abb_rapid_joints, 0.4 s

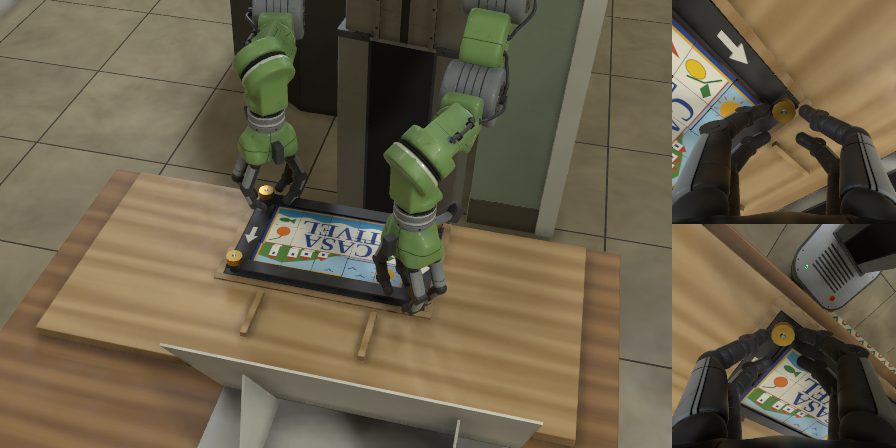R joints -20 -31 49 92 125 141 9, 362 -99 55, 0 0 -100, -72 69 0, 32, tips 18 -24 146, 18 24 147, -18 23 146, -18 -23 146. L joints -1 4 23 84 123 144 -2, 499 188 55, 0 0 -100, 59 81 0, 31, tips 19 24 146, 18 -24 147, -18 -24 147, -18 23 146. Torso joints 808. Base. Camera 1394 403 1004, -70 -26 -66, -35 94 1
T_ROB_R: MoveAbsJ [-19.5,-31.4,49.1,91.5,125.3,140.8,8.6], vmax, fine, tool0;
T_ROB_R: g_MoveTo 31.6;
T_ROB_R: Set_thumb [18.1,-23.8,146.3];
T_ROB_R: Set_index [18.4,23.8,146.6];
T_ROB_R: Set_middle [-18.4,23.1,146.4];
T_ROB_R: Set_ring [-18.4,-23.1,146.3];
T_ROB_L: MoveAbsJ [-1.3,3.6,23.5,83.6,123.3,143.6,-1.6], vmax, fine, tool0;
T_ROB_L: g_MoveTo 31.2;
T_ROB_L: Set_thumb [18.5,23.6,146.4];
T_ROB_L: Set_index [18.4,-23.6,146.8];
T_ROB_L: Set_middle [-18.4,-23.6,146.8];
T_ROB_L: Set_ring [-18.4,22.7,146.2];
Set_torso [807.5];
Set_base [0.0,0.0,0.0];

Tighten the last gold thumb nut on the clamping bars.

T_ROB_R: MoveAbsJ [-21.1,-38.6,56.9,88.4,129.4,135.6,-38.4], vmax, fine, tool0;
T_ROB_R: g_MoveTo 31.9;
T_ROB_R: Set_thumb [18.1,-24.4,146.3];
T_ROB_R: Set_index [18.4,24.0,146.6];
T_ROB_R: Set_middle [-18.4,23.4,146.5];
T_ROB_R: Set_ring [-18.4,-23.4,146.4];
T_ROB_L: MoveAbsJ [1.0,7.4,16.4,87.8,121.8,145.8,49.1], vmax, fine, tool0;
T_ROB_L: Set_thumb [18.5,23.5,147.0];
T_ROB_L: Set_middle [-18.4,-22.8,146.2];
T_ROB_L: Set_ring [-18.4,23.0,146.3];
Set_base [0.0,0.2,0.0];
